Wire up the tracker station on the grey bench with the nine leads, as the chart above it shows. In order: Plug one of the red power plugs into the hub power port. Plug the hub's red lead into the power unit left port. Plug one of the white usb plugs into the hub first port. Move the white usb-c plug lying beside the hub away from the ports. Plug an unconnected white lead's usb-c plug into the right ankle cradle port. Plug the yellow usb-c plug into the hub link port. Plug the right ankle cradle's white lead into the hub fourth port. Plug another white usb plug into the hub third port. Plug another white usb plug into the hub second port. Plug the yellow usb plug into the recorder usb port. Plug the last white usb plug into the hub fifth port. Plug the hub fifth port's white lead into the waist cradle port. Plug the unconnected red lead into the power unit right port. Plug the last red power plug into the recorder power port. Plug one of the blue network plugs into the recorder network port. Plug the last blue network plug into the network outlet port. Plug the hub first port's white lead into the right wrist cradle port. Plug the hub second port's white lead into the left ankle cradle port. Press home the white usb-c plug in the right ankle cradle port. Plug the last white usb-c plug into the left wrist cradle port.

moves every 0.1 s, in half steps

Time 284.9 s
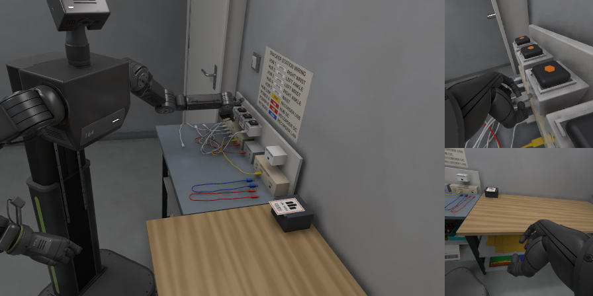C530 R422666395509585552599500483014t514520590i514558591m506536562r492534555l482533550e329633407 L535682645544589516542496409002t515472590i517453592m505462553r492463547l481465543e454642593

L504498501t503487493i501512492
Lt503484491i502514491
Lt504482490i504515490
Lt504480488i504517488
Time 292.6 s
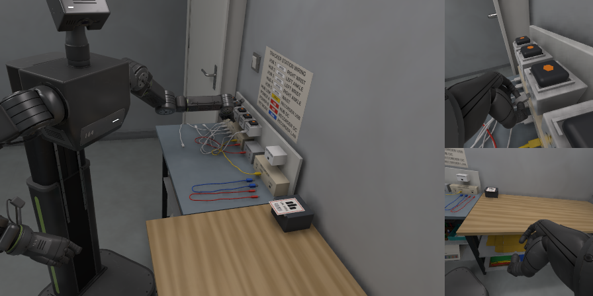C530 R422666395509585552599500483014t514520590i514558591m506536562r492534555l482533550e329633407 L536683645546587518543496410001t514472590i515453592m505462553r492463546l481464543e454643592

Lt505478485i505519486
hold
L500500500500498500500t505477484i505520485
L502500501500496500500
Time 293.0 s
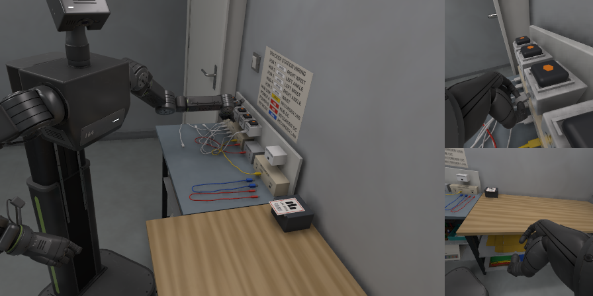C530 R422666395509585552599500483014t514520590i514558591m506536562r492534555l482533550e329633407 L536683645546587519544496410001t515472590i515453592m505462553r492463546l481464543e454643592

L504500501500494500500
L508498503500492500500
L508498503500492500500
hold
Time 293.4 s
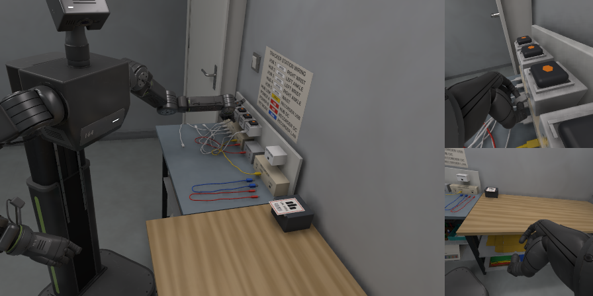C530 R422666395509585552599500483014t514520590i514558591m506536562r492534555l482533550e329633407 L536683645545587521547496412001t514471590i515453592m505462553r492463546l481464543e456643591

hold
hold
hold
L506498502498498499500
L508498503498496499500
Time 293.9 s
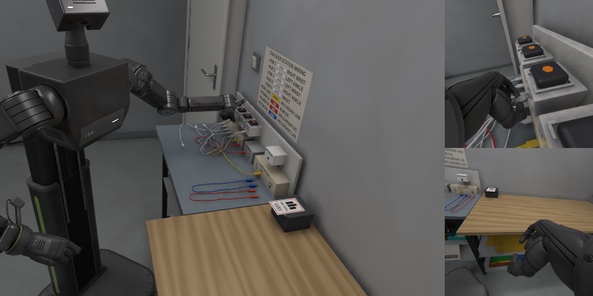C530 R422666395509585552599500483014t514520590i514558591m506536562r492534555l482533550e329633407 L536683645545587521548496413001t513471590i515453592m505462553r492463546l481464543e456643591

L510498503498494499500
L512496504499494502500
hold
L509496504
